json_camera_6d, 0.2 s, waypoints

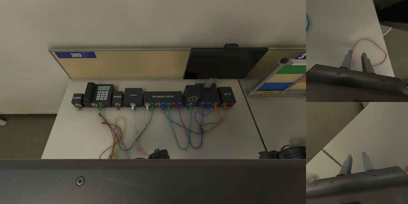R 530 308 692, -1 50 86, -91 -37 21, 30. L 11 310 702, -9 43 90, -66 65 -38, 28. Base. Head 0 60. Camera 829, 0 -50 -87
{"right": {"position": [0.530, 0.308, 0.692], "rotation": [-0.421, 0.783, -0.459, -0.907, -0.367, 0.206], "gripper": 0.030}, "left": {"position": [0.011, 0.310, 0.702], "rotation": [0.742, 0.630, -0.231, -0.665, 0.646, -0.375], "gripper": 0.028}, "base": [0.000, 0.000, 0.000], "head": [0.001, 1.046]}

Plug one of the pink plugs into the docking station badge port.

{"right": {"position": [0.530, 0.308, 0.692], "rotation": [-0.421, 0.782, -0.459, -0.907, -0.367, 0.207], "gripper": 0.030}, "left": {"position": [-0.028, 0.280, 0.713], "rotation": [0.737, 0.673, -0.055, -0.638, 0.666, -0.386], "gripper": 0.028}, "base": [0.000, 0.000, 0.000], "head": [0.000, 1.044]}
